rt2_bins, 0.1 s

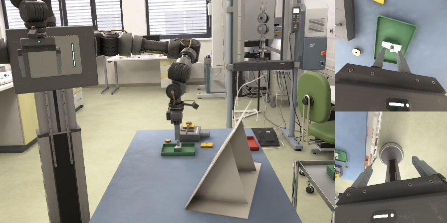R 378 -81 413, 0 0 -100, 0 -100 0, 110. L 375 450 75, 0 0 -100, 87 -49 0, 32. Base. Camera 1673 -184 562, -88 40 -25, 42 90 -4

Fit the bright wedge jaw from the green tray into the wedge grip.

0 128 128 128 128 128 128 0 128 128 122 128 128 128 180 128 128 128
